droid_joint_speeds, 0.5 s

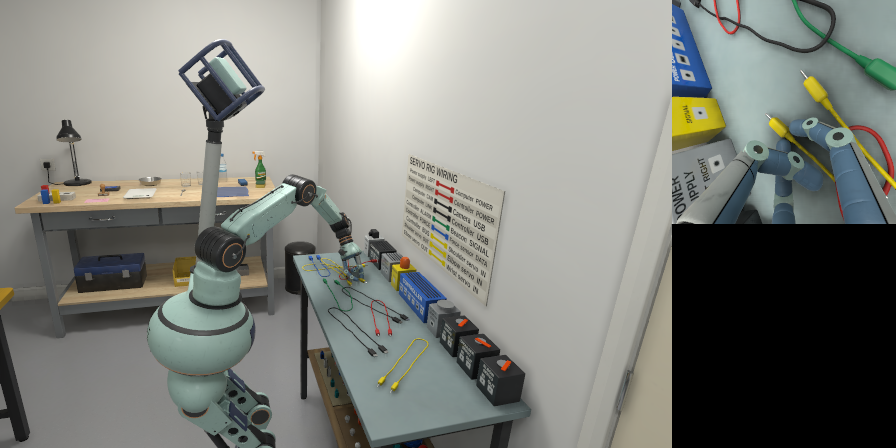R joints -39 58 67 -45 68 -50, 526 267 18, 24 -54 -80, -33 73 -60, 25, tips 0 28 102, 15 8 146, -14 8 146. Torso joints 266. Base. Camera 4 -1278 795, 24 92 -32, 97 -25 3

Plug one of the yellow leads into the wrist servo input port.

[0.00, 0.00, 0.01, 0.00, 0.00, 0.01, 1.00, 0.000, 0.000, 0.000, -0.034, -0.023, -0.017, 0.034, -0.021, -0.016, 0.000, 0.000, 0.000, 0.000]
